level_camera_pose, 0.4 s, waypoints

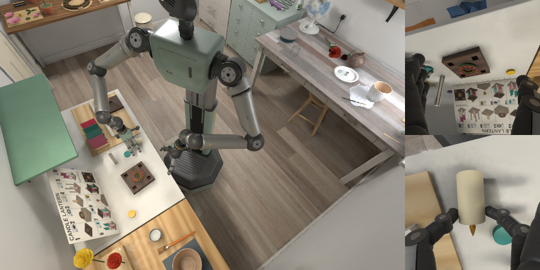R -422 1264 742, 16 98 7, 44 0 -90, 36, tips 0 -29 145, 23 97 134, 0 25 147, -23 99 132. L -164 1136 545, -48 86 -15, 24 -4 -97, 126, tips 0 76 145, 23 -74 147, 0 -74 147, -23 -74 147. Base. Camera 2105, 3 84 53, 100 -3 0
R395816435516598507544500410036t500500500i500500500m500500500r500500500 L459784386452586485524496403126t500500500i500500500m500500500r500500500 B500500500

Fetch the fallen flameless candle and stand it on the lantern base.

R402810439473595486543500410021t500502500i500503497m500497499
